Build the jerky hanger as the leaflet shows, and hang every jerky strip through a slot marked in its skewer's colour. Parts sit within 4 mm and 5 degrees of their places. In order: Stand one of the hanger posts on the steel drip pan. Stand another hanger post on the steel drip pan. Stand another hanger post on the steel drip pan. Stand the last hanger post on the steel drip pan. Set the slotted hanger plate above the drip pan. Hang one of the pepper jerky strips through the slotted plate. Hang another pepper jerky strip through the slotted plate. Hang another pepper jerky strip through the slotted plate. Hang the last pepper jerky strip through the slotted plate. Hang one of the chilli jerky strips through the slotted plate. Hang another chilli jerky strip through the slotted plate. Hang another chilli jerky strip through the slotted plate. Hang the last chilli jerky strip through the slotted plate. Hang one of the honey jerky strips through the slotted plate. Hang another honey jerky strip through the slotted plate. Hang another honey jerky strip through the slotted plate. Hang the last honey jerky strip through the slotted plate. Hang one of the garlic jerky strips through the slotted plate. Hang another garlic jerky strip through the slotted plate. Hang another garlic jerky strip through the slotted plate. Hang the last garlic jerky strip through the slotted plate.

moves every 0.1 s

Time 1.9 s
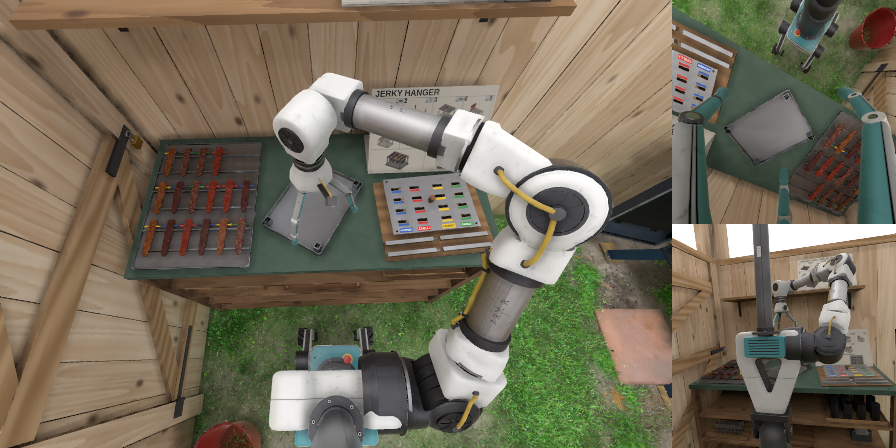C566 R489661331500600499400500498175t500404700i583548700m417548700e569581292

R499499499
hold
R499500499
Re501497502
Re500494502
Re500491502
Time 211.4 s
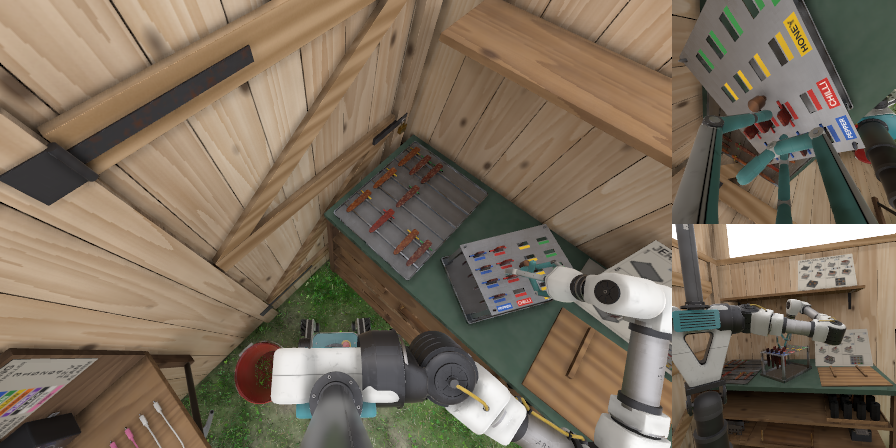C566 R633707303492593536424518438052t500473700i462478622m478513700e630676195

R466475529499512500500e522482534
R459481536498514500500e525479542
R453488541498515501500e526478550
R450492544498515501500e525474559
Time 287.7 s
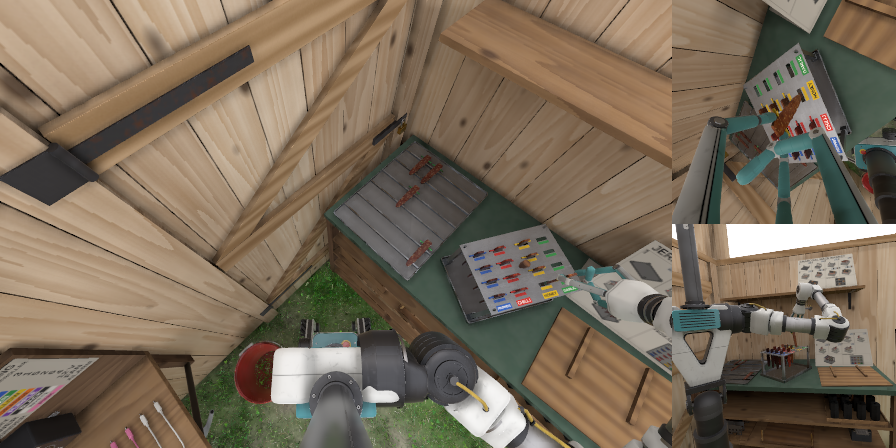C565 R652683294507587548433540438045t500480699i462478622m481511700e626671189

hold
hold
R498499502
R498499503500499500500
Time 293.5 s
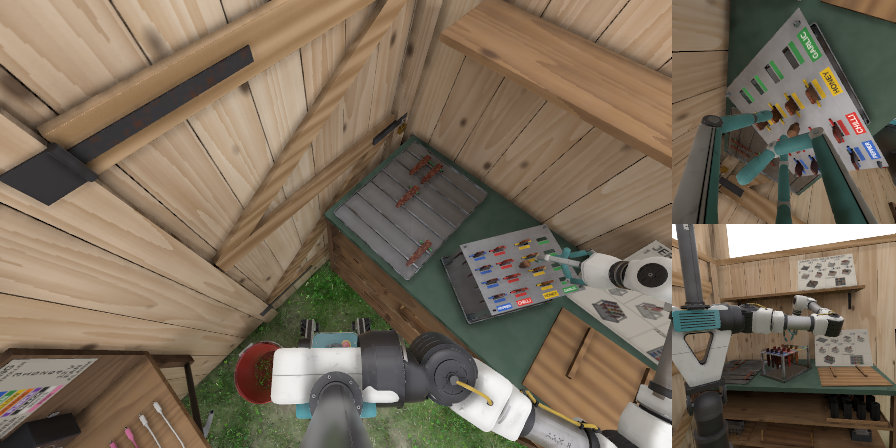C566 R652701311496592539420520444052t500473699i462478622m477513699e634668201

R471494562503512500500e520488543
R471497563503512499500e519488546
R470499564503512499500e518485549
R470500563503512499500e516483550
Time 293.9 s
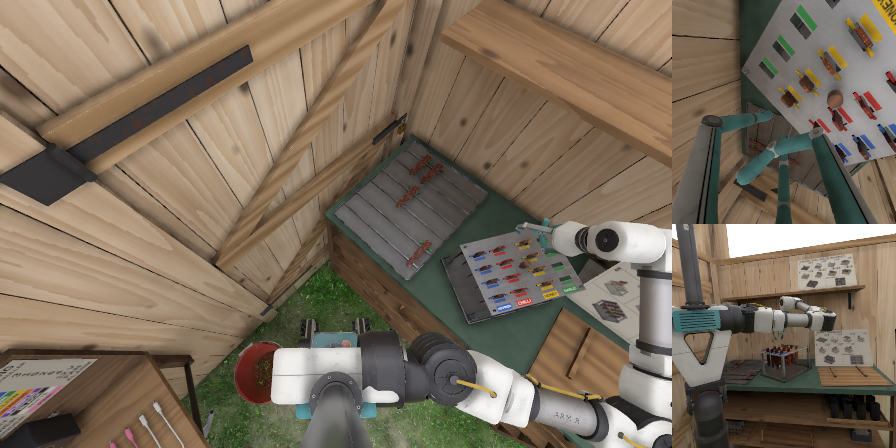C566 R643700332502591541413522456052t500473699i462478622m477513699e641663216

R470504562502513499500e513484555
R470506562503513499500
R470510562503512499500
R470514561503512499500
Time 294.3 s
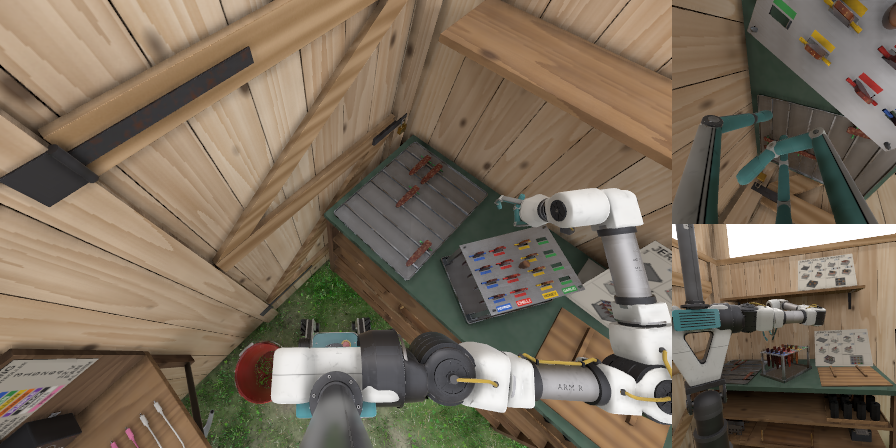C566 R633704354509590542408524470052t500473699i462478622m477513699e645658236

R470517560503511500500
R470519559503511500500
R471521558503511499500
R471521558503511499500
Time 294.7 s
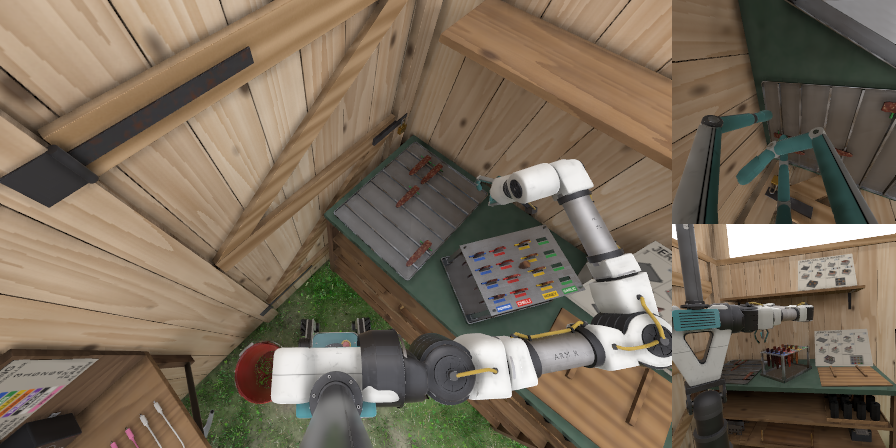C566 R624711374515589543405525483052t500473699i462478622m477513699e645653257

R470522558503511499500
R470522557502511499500
R470523557502511499500
R471522558503512499500e473498565
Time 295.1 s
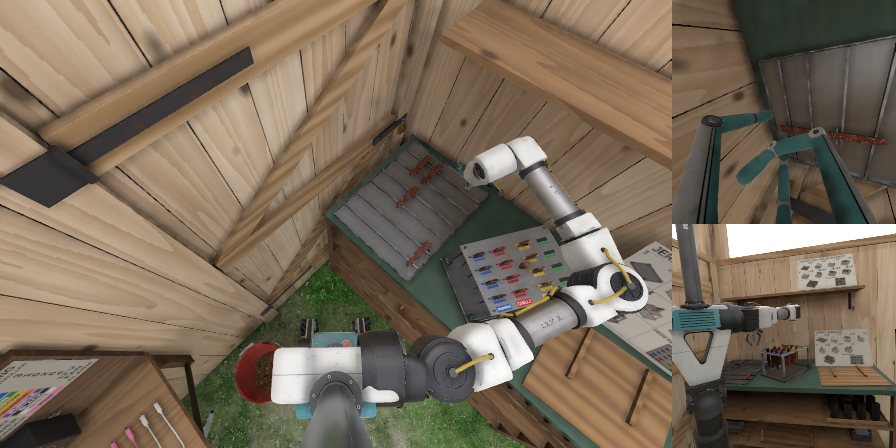C566 R615719393522588542403526496052t500473699i462478622m477513699e639651279

R471523558503512499500e468499564
R471522558503511499500
R471522558503511499500
R471522557503511499500
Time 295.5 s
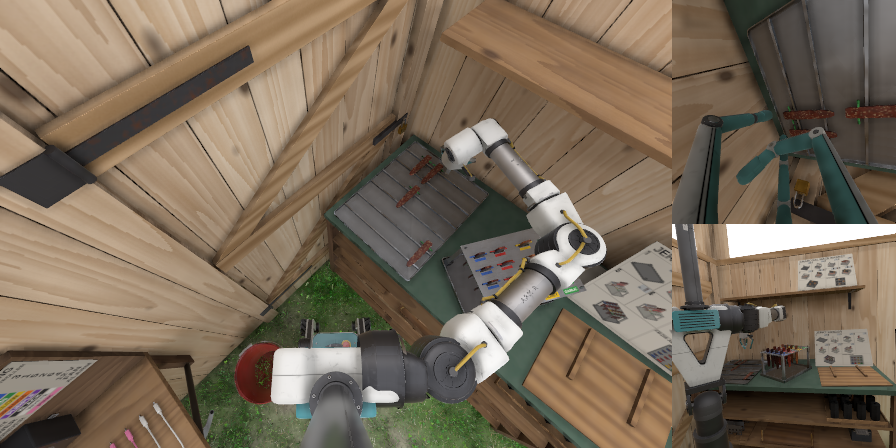C566 R607726413528587540404526510052t500473699i462478622m477513699e627650301

R472524556503511499500
R474526554503511500500
R478530550503511500500
R484534542503510499500
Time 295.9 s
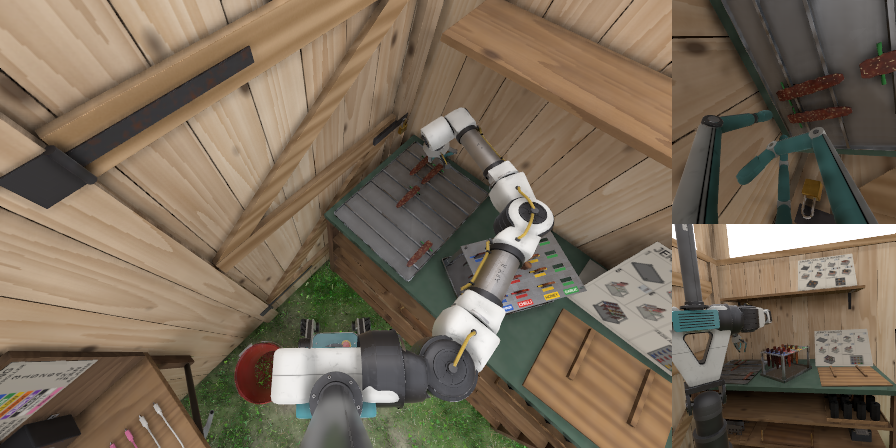C566 R599736431533586538406526523052t500473699i462478622m477513699e609655319

R489536534502509499500
R495533524502507499500
R498528515502506499500
R500520508
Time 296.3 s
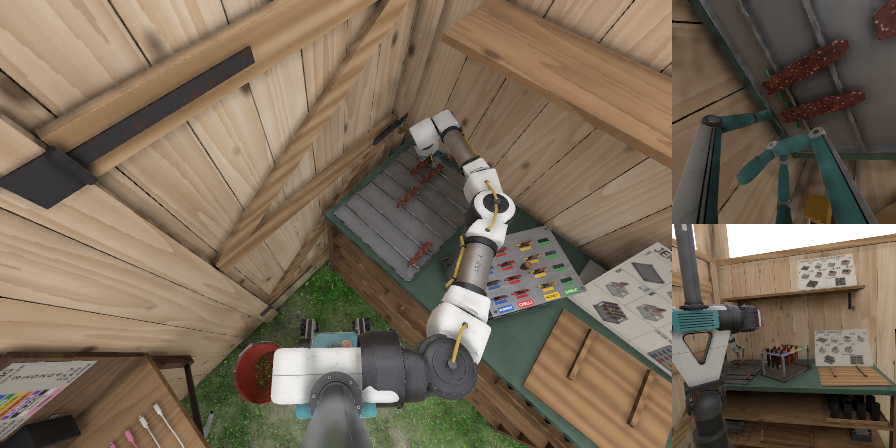C566 R598747439537585536409527531052t500473699i462478622m477513699e595662327

R500512503
R501505501
R500501499
hold
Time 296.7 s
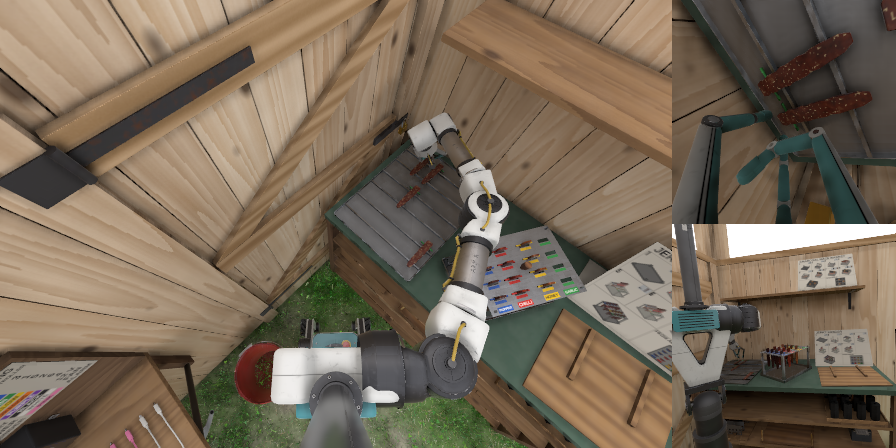C566 R599750440538585537409527532052t500473699i462478622m477513699e593664329

R499499498
hold
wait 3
R499498497
R499497496
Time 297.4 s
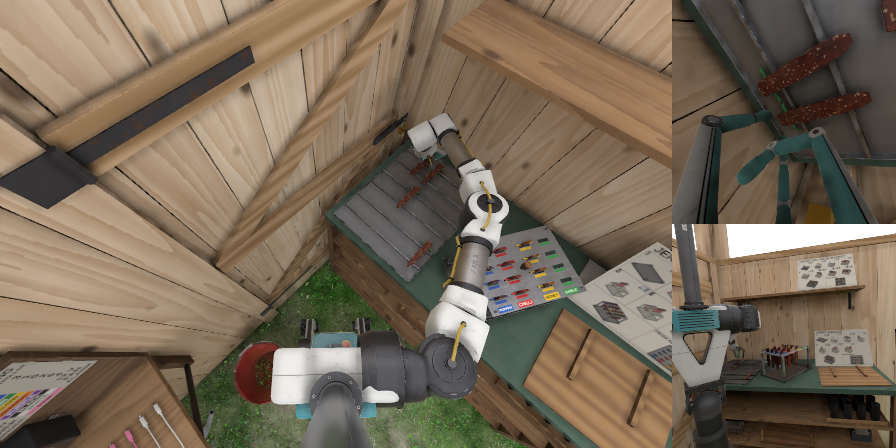C566 R599750439538585537409527532052t500473699i462478622m477513699e593664328

hold
hold
hold
R498505501
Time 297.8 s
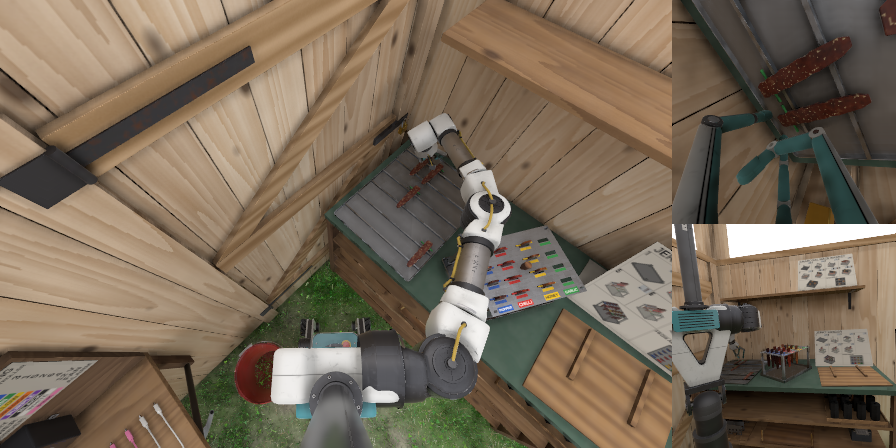C566 R599750439538585537409527532052t500473699i462478622m477513699e594664328

R498512503
R497517503
R498515501
R499510499
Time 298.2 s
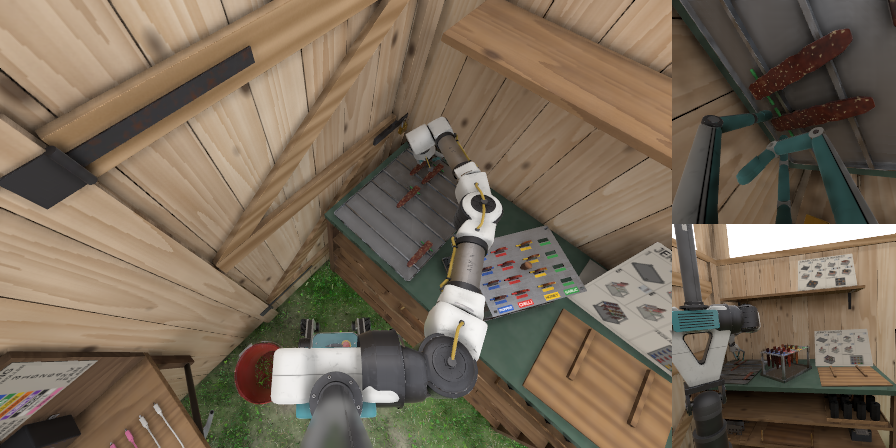C566 R598755440538585537409527532052t500473699i462478622m477513699e591667329

R499505498
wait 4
Rt500501501m501500501
hold
Rm502499500
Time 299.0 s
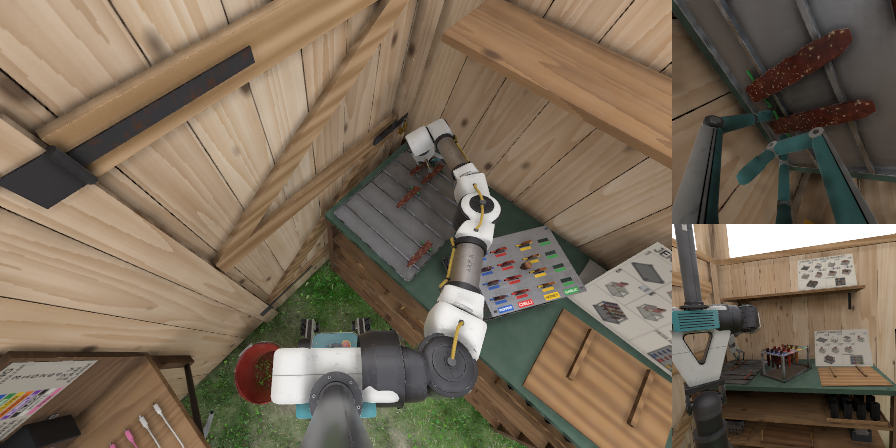C566 R598756440538585537409527532051t500474700i462478622m477513700e590668329

Rt500503500m503498500
hold
Rt500503500m502499500
Rt500503500m503498500
Rt500503500
Rt500503499m503498499
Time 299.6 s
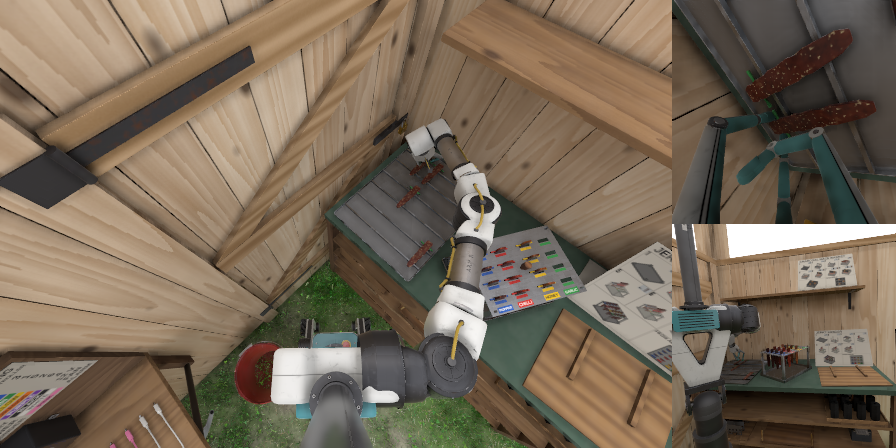C566 R598756440538585537409527532046t500478700i462478622m481511700e590668329

Rt500504499m504498499
hold
Rm503497499
Rt500503499m502496499
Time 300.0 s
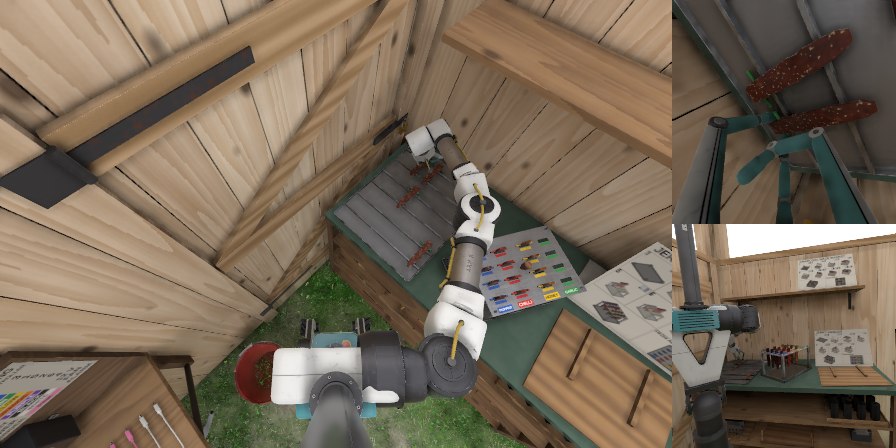C566 R598756440538585537409527532045t500479700i462478622m482512700e590668329

hold
R499497498
R498494498
R497487497
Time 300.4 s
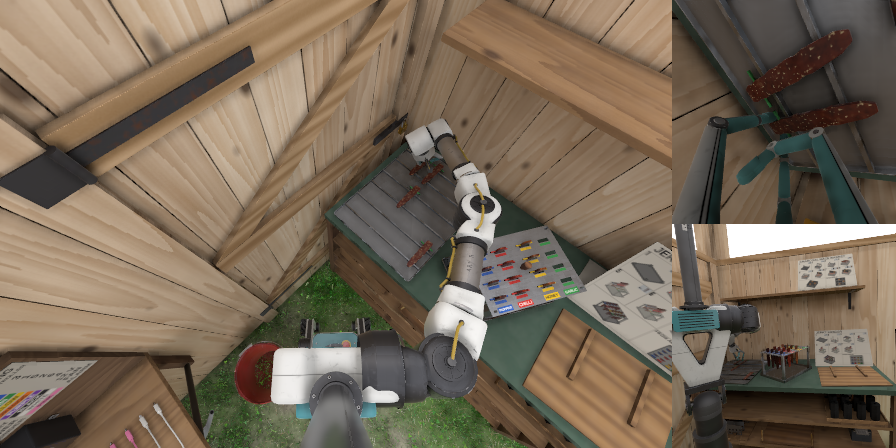C566 R598756440538585537409527532045t500480700i462478622m481511700e590668329

R495478495
R492466492
R488455488501499500500e517475494
R485448483501497500500e522470491
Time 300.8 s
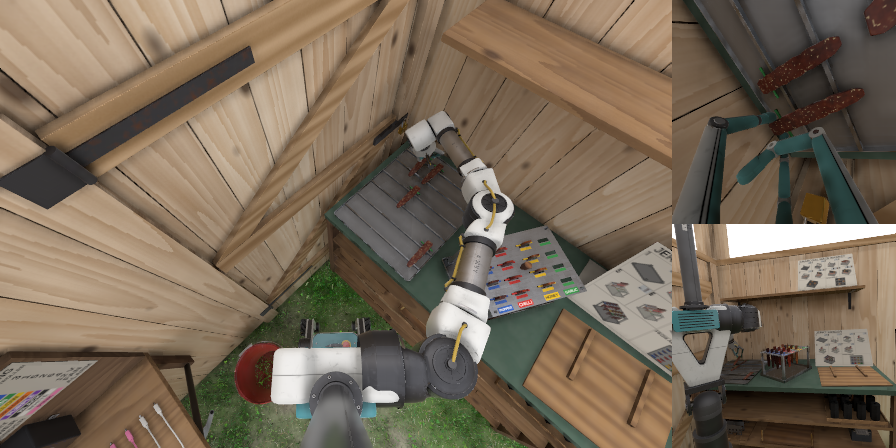C566 R596747438538585537409527532045t500480700i462478622m481511700e595662328

R483443479501495499500
R484442473500494499500
R487443468500493498500
R494447463501491498500
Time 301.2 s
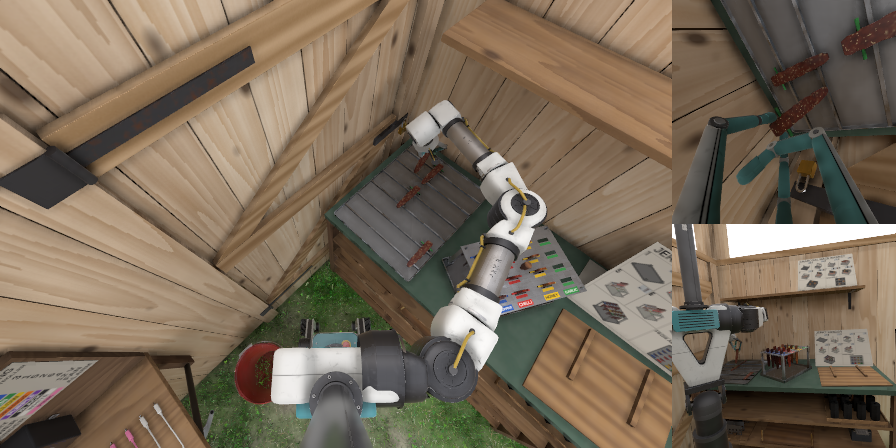C566 R591726430536583542407528525044t500480699i462478622m481511700e605651322

R503451457501489497500
R513457453501488497500
R521462449501488497500
R527467448501487497500
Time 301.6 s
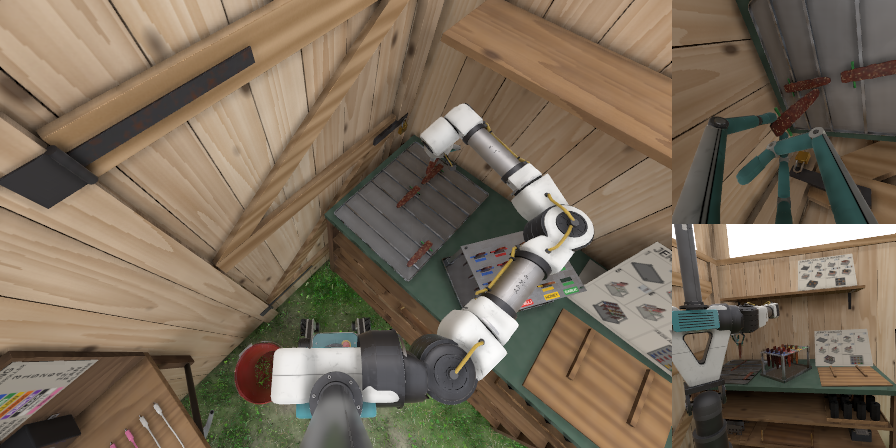C566 R595712415533581548406530513044t500480699i462478622m482510700e620645309

R531469447501487497500
R534471447501487496500e543500435
R534472447501487496500e538503434
R534472447501487496500e534507431
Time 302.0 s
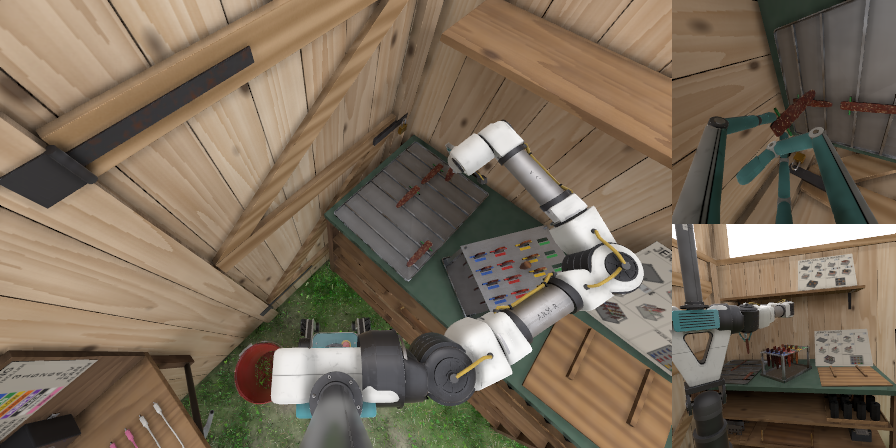C566 R606703398528579555406534499045t500480699i462478622m481511700e635644288

R534472447501487497500e530511427
R534472447501487497500
R534472447502487497500
R534472448502487496500
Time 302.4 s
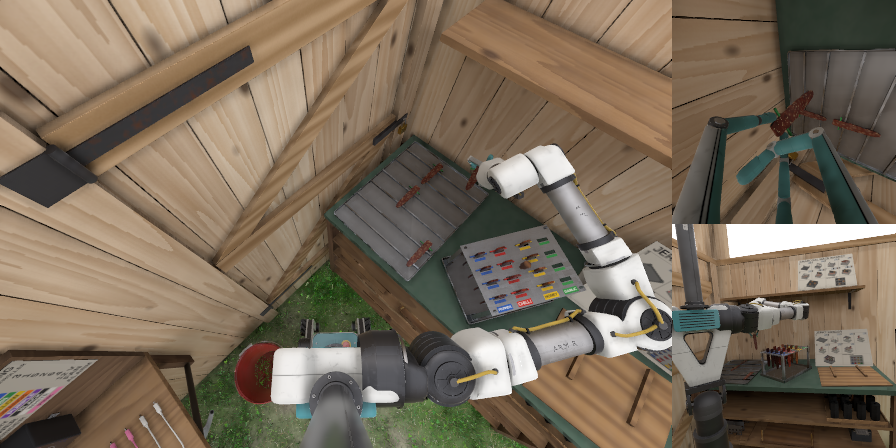C566 R618693382522577560409538485045t500480699i462478622m481511700e644649264

R535472448502488496500
R535472448501487496500
R535472448501487497500
R535474447501487497500
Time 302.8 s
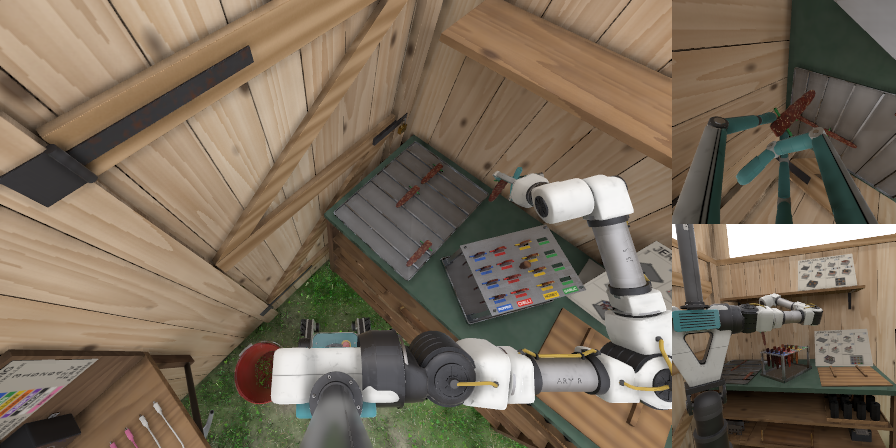C566 R629684365515575564414542472045t500480699i462478622m481511700e646657241

R537475447502487496500e492530441
R539478448502487496500e489530446
R541482448502486496500e487530451
R542488450502485496500e486526457
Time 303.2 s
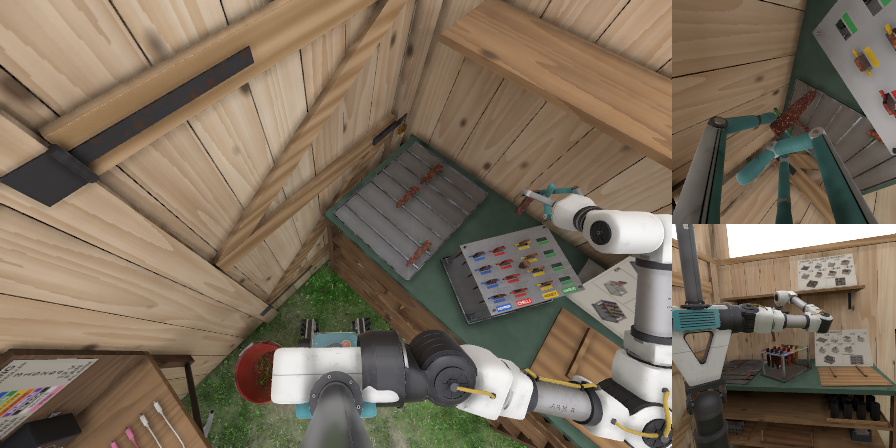C566 R641678351509573568420546462045t500480699i462478622m481511700e643667223

R543494451502485496500e485525461
R541500455502486496500e485523467
R537507460502488497500e486520473
R530514469501491497500e488517479
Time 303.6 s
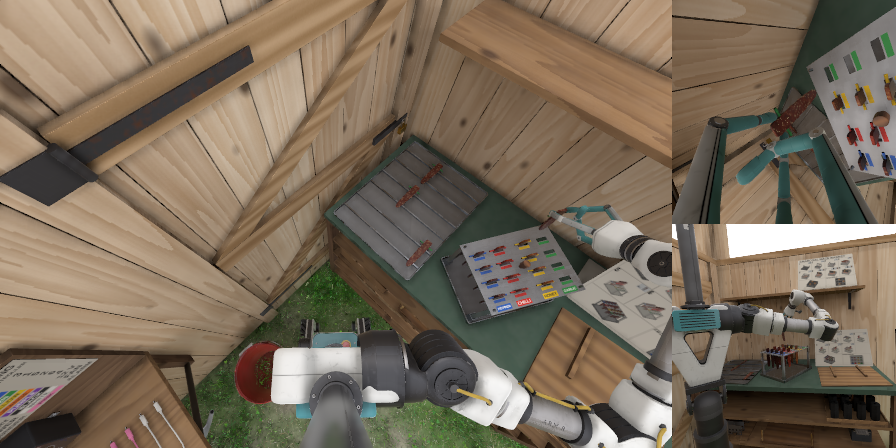C566 R656678334500571571430550450045t500480699i462478622m481511700e638674212

R521518478500494498500e491514486
R512516487500496498500e493510489
R505512494e496507495
R501506498e498503497
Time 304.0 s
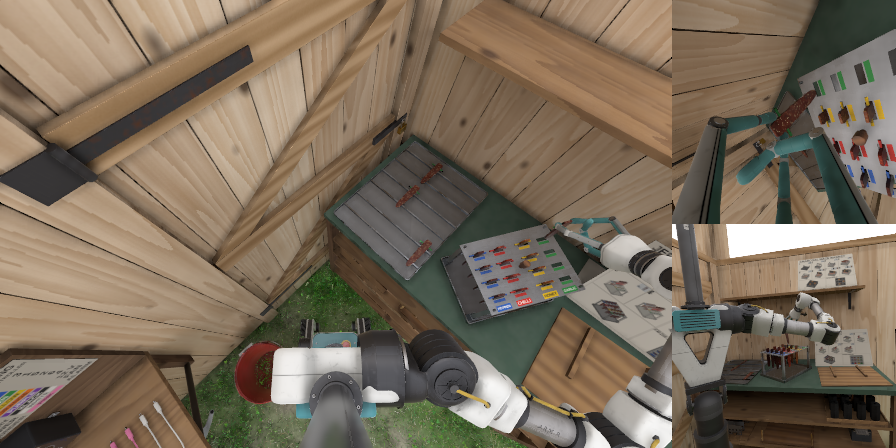C566 R660683330498571571433552446045t500480699i462478622m481511700e635678207

R499503500
hold
hold
hold
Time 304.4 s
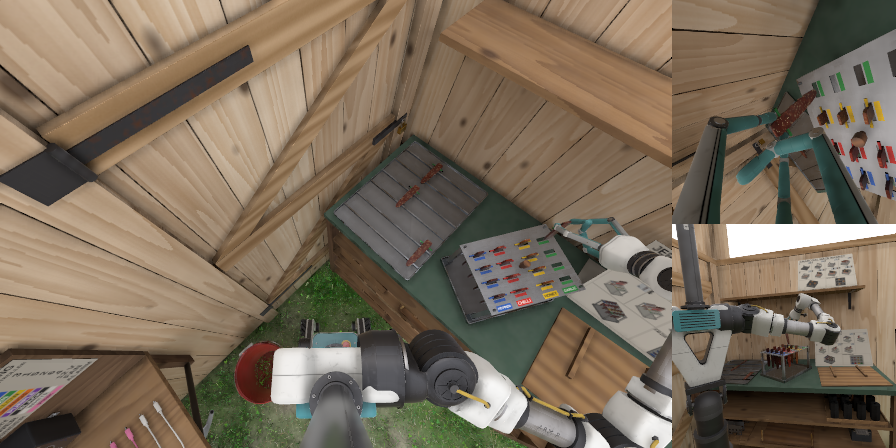C566 R660684330498571571433552446045t500480699i462478622m481511700e635678207

hold
hold
hold
R498499501
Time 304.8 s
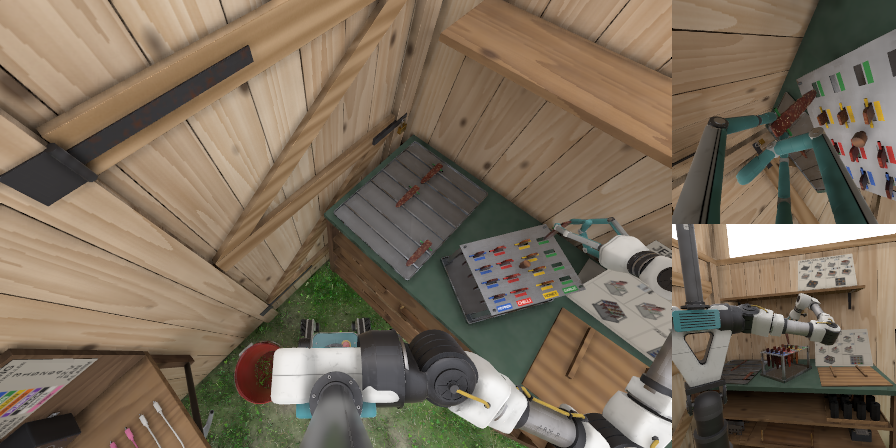C566 R660684330498571571433552446045t500480699i462478622m481511700e635678206

hold
hold
hold
hold
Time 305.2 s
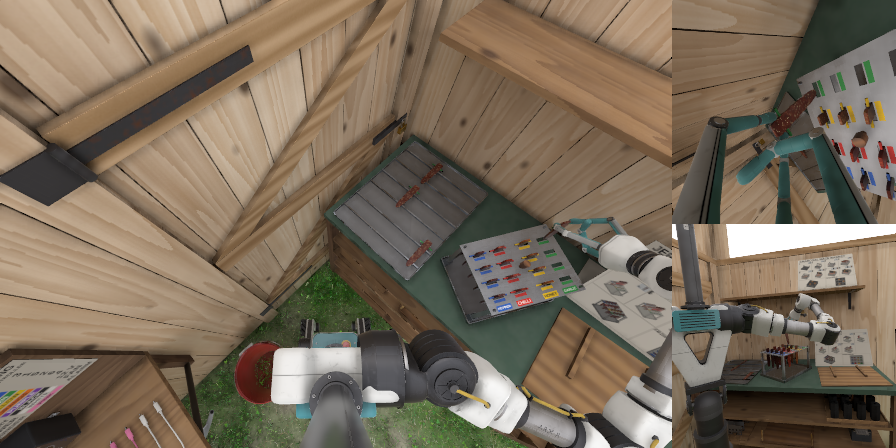C566 R660684330498571571433552446045t500480699i462478622m481511700e635678207

R499499500500499500500
R499500500
R500501500500498500500
R500502500500497500500
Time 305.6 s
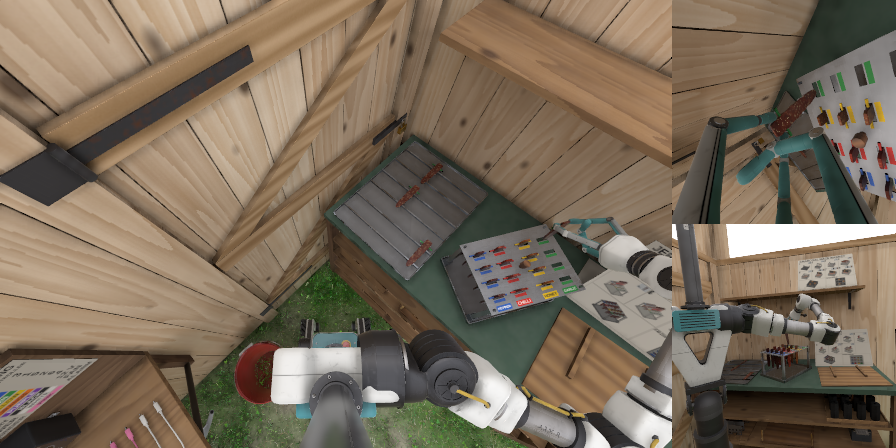C566 R660685330497571571434551445045t500480699i462478622m481511700e635678207

R500503500
R499503501499498500500
R498505503
R497506504
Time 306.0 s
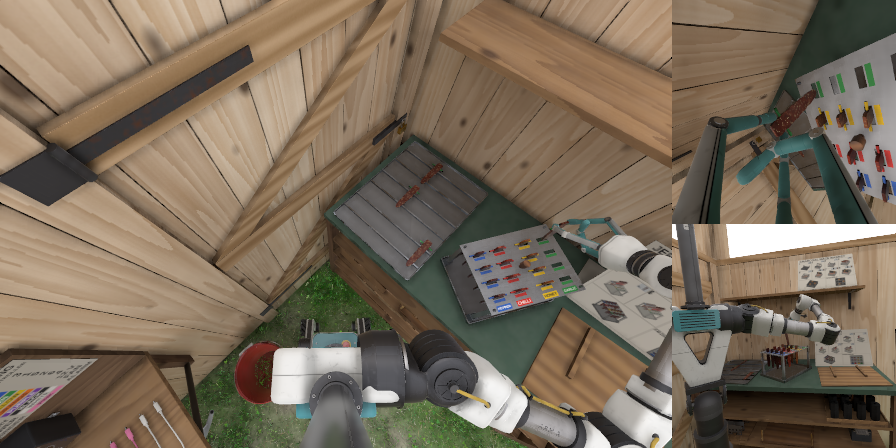C566 R660686331495571570435551444045t500480699i462478622m481511700e635678207

R498508503
R498507501
hold
R498501499
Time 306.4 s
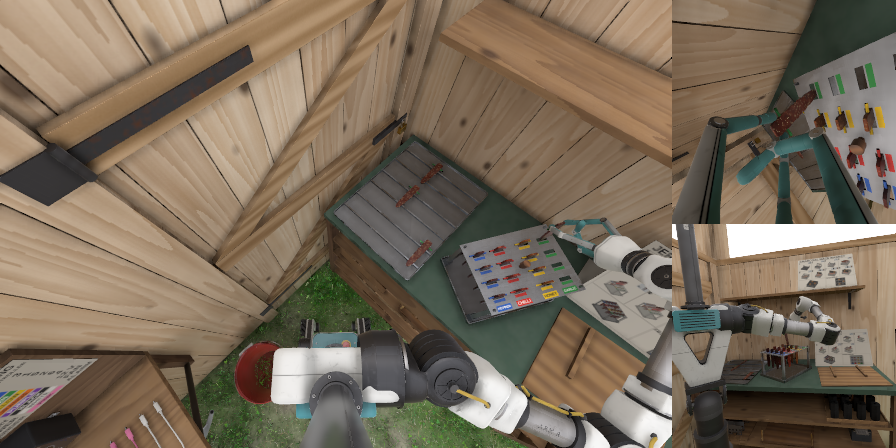C566 R660689331495571570435551443045t500480699i462478622m481511700e635678207

hold
hold
R499499500
hold
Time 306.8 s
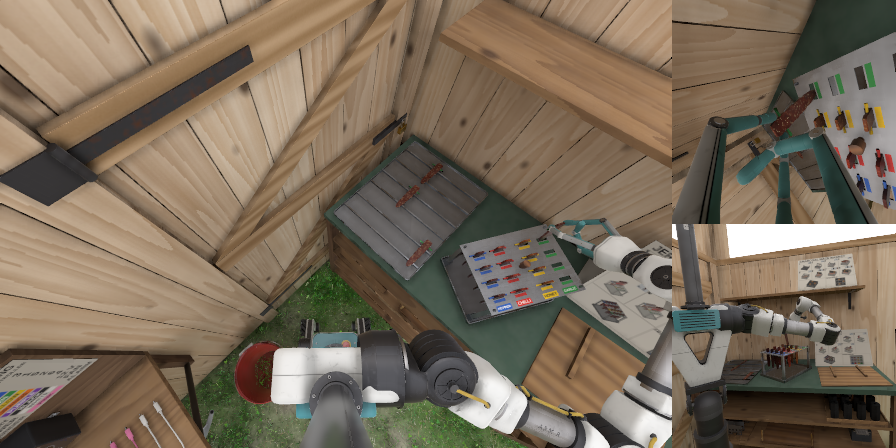C566 R660689331495571570435551443045t500480699i462478622m481511700e635678206

R501503501499500500500
R503510501497500500500e502501505
R506516502494500501500
R508518504489501502500
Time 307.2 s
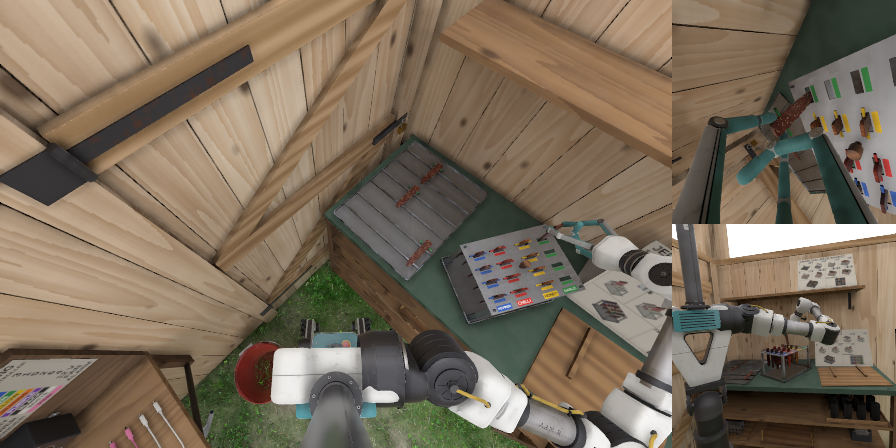C566 R662693331494574567435548441045t500480699i462478622m481511700e635678208

R509518505485501503500
R508518505482502504500
R507519505480502505500
R506520505480502505500
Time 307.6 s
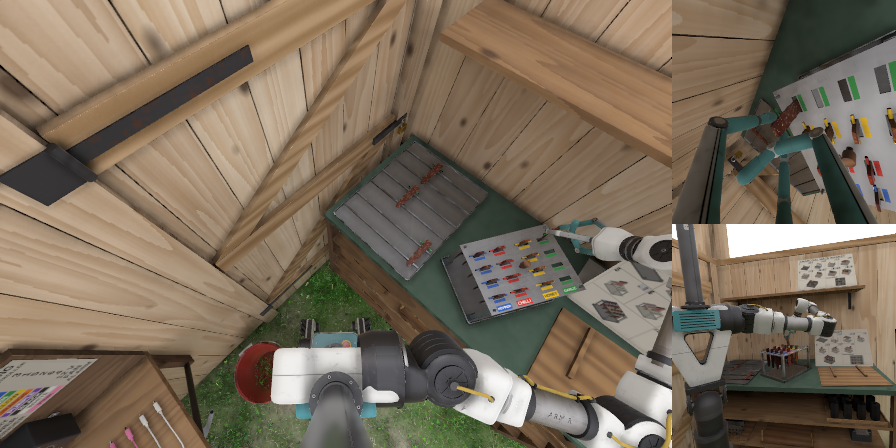C566 R665700332491586551432532434045t500480699i462478622m481511700e640670215

R505522504482502504500
R504524502486502503500
R503524500491501501500e504495515
R501522498e501501505
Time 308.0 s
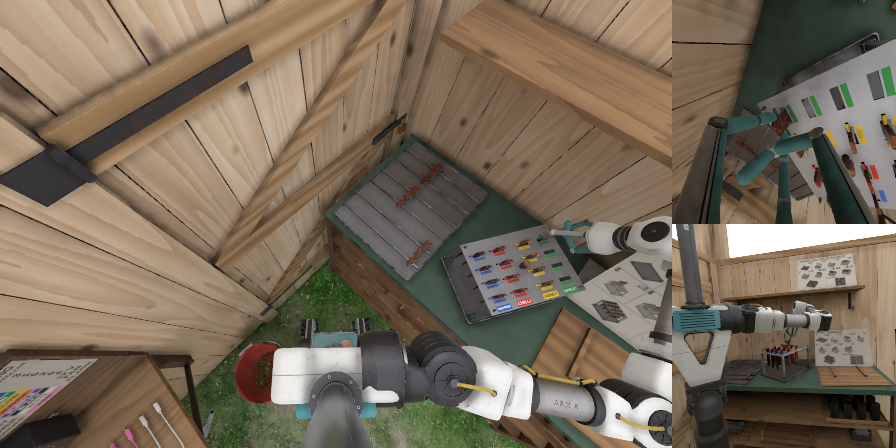C566 R666709332489592537430519431045t500480699i462478622m481511700e643665224

R500516498e500504502
hold
R499502498
hold
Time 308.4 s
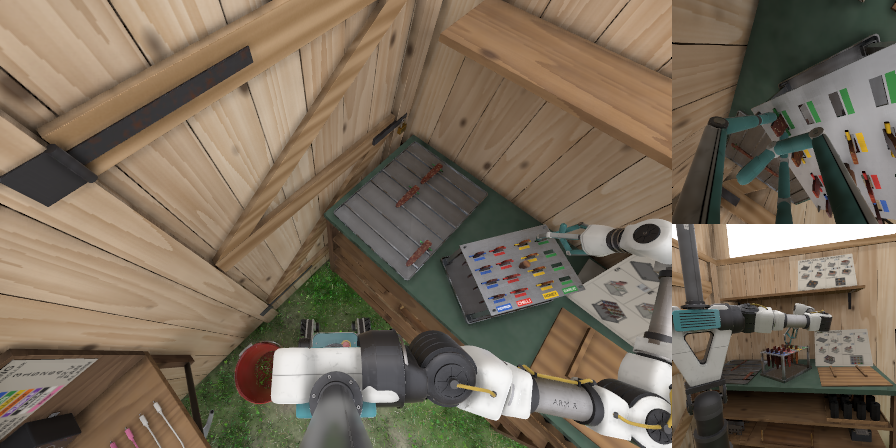C566 R666713332489593536430519431045t500480699i462478622m481511700e643666224

hold
hold
hold
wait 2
R499498498
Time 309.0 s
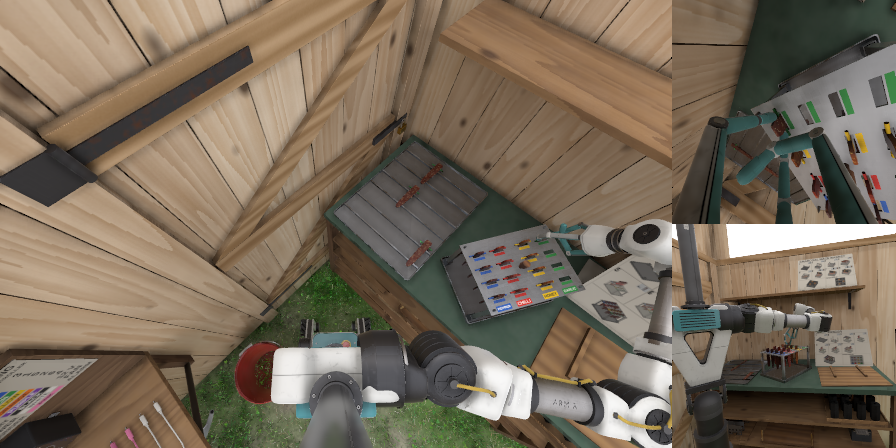C566 R666713331489593536430519431045t500480699i462478622m481511700e643666223

hold
hold
hold
Rt500498499m498501500
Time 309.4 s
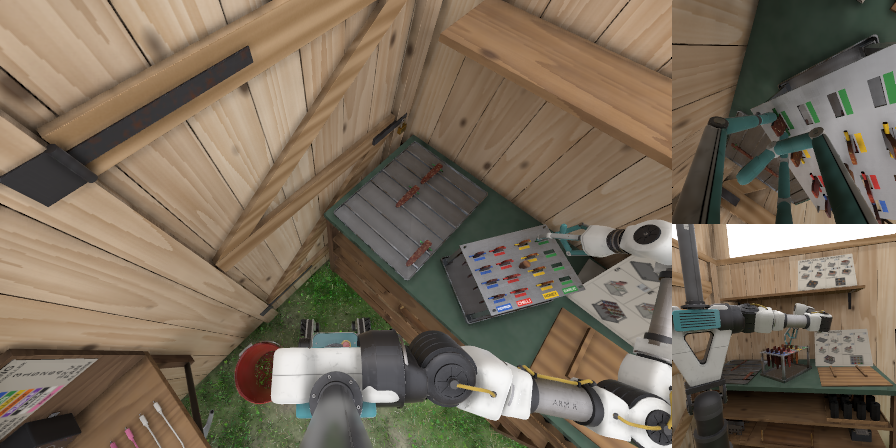C566 R667713331489593536430519431045t500480699i462478622m481511700e642666223

Rt500499499
Rt500498500m498501500
Rt500497501
Rt500496501
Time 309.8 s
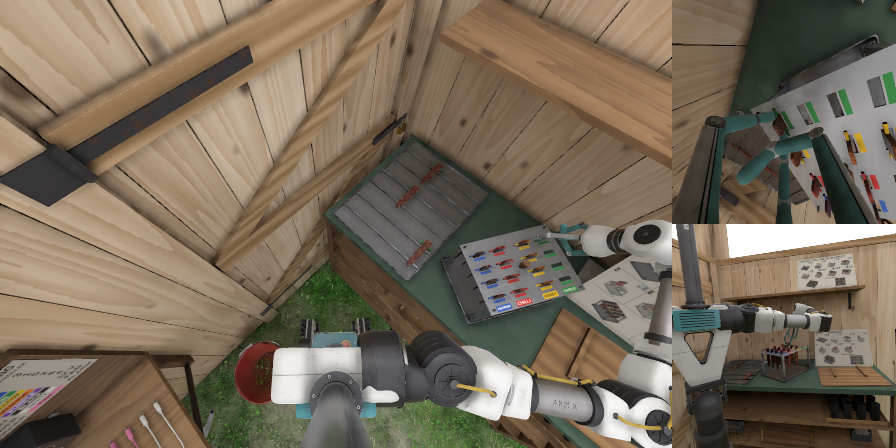C566 R667713331489593536430519431049t500476699i462478622m479513700e642666223

hold
Rt500498500m499501499
hold
hold
